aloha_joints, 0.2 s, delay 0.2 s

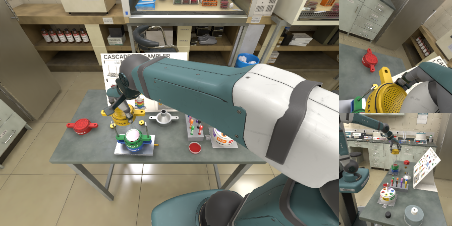R joints -35 -14 119 37 0, 394 256 1035, 1 1 -100, 82 57 1, 72, tips 15 5 125, 21 92 128, 4 92 125. Torso joints 477. Base. Head -10 48. Camera 17 159 1427, 66 -12 -74, -17 -98 0
[-0.617, -0.248, 2.085, 0.648, 0.005, 0.75, 0.015, 0.005, 0.125, 0.021, 0.092, 0.128, 0.004, 0.092, 0.125, 0.477, 0.000, 0.000, 0.000, -0.174, 0.838]

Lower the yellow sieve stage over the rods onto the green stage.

[-0.601, -0.228, 2.174, 0.535, 0.014, 0.60, 0.018, 0.044, 0.119, 0.019, 0.074, 0.129, 0.005, 0.074, 0.123, 0.477, 0.000, 0.000, 0.000, -0.174, 0.838]
